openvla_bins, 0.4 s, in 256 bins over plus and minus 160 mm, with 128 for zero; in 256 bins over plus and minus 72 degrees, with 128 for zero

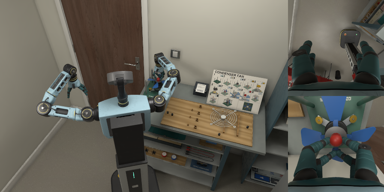R 136 -166 2080, 4 73 68, -93 -22 29, 21, tips 18 -19 130, 19 19 131, -19 6 126, -19 -5 126. L -495 -18 1712, 4 73 68, 98 -15 11, 112, tips 19 66 131, 19 -66 131, -19 -66 131, -19 66 131. Base. Camera 1457, -4 -73 -69

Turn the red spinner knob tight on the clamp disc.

131 129 127 129 144 144 58 127 109 135 128 156 141 128 143 135 128 113 136 128 128 128 128 128 128 255 128 128 128 128 128 128 128 128 128 128 128 128 128 128 128
